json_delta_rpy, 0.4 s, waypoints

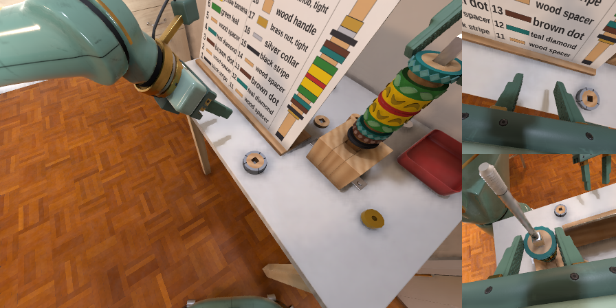R 479 -237 927, -29 65 -70, 91 41 -1, 48. L 580 11 783, 35 -55 -76, -84 -54 0, 48. Base. Camera 306 -3 1029, 53 -2 -85, -5 -100 0

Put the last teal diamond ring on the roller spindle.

{"right": {"position": {"x": 0.5, "y": 0.1, "z": -0.3}, "rotation": {"roll": -0.1, "pitch": 0.0, "yaw": 0.0}, "grip": 0.58}, "left": {"position": {"x": 0.2, "y": -0.3, "z": -0.3}, "rotation": {"roll": -0.1, "pitch": -0.3, "yaw": 0.2}, "grip": 0.45}, "base": {"forward": -0.1, "left": -0.3, "turn_left": 0.0}}
